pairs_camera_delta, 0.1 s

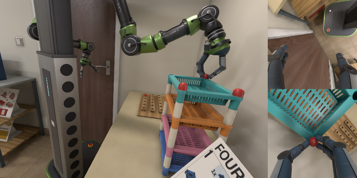R 325 -63 547, -12 93 36, -62 -35 70, 15, tips 0 -16 144, 12 17 147, -12 16 146. L -401 -137 1116, 13 86 49, -70 43 -56, 126, tips 0 75 145, 12 -74 147, -12 -74 147. Base. Camera 437, 8 -95 -31

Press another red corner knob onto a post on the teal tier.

R: position x=-1 y=+3 z=+1 rotation rx=+0.1 ry=+0.0 rz=+0.1 grip=+3 thumb thumb_x=+0 thumb_y=-2 thumb_z=+0 index index_x=+0 index_y=+2 index_z=+0 middle middle_x=+0 middle_y=+2 middle_z=+0 | L: position x=+0 y=+0 z=+0 rotation rx=+0.0 ry=+0.0 rz=-0.1 | base forward=+0 left=+0 turn_left=+0.0
